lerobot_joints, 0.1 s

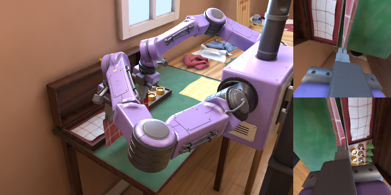R joints 115 -11 78 77 -46 -95 23, 438 164 155, 21 0 -98, 98 0 21, 2. L joints 139 84 52 124 -54 -105 -17, 439 344 154, 21 0 -98, -98 0 -21, 2. Torso joints 650. Base. Camera -137 888 692, 52 -69 -51, -79 -61 0
{"right_j1.pos": 115.2, "right_j2.pos": -10.9, "right_j3.pos": 78.1, "right_j4.pos": 76.6, "right_j5.pos": -45.5, "right_j6.pos": -94.8, "right_j7.pos": 23.3, "right_grip.pos": 2, "left_j1.pos": 139.0, "left_j2.pos": 83.5, "left_j3.pos": 52.3, "left_j4.pos": 124.1, "left_j5.pos": -54.1, "left_j6.pos": -105.5, "left_j7.pos": -17.5, "left_grip.pos": 2, "t1.pos": 649.8, "forward.pos": 0.0, "left.pos": 0.0, "turn_left.pos": 0.0}

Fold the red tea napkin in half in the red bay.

{"right_j1.pos": 114.3, "right_j2.pos": -11.5, "right_j3.pos": 76.4, "right_j4.pos": 72.3, "right_j5.pos": -52.0, "right_j6.pos": -92.7, "right_j7.pos": 19.7, "right_grip.pos": 3, "left_j1.pos": 136.1, "left_j2.pos": 78.8, "left_j3.pos": 52.7, "left_j4.pos": 119.7, "left_j5.pos": -62.0, "left_j6.pos": -94.1, "left_j7.pos": -22.5, "left_grip.pos": 3, "t1.pos": 650.0, "forward.pos": 0.0, "left.pos": 0.0, "turn_left.pos": 0.0}
